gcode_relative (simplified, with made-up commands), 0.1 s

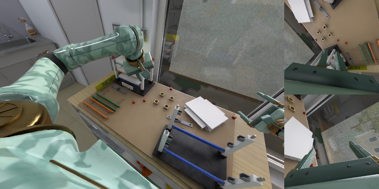R 657 -200 252, 81 55 -19, 30 -11 95, 110. L 445 273 344, 42 0 -91, -64 71 -30, 24. Base. Head 34 45. Camera 100 46 641, 58 40 -71, 57 -82 0

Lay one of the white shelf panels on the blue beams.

T1 G91 G1 X-6.9 Y3.2 Z-13.3 A-2.9 B-3.1 C2.5 S110.0
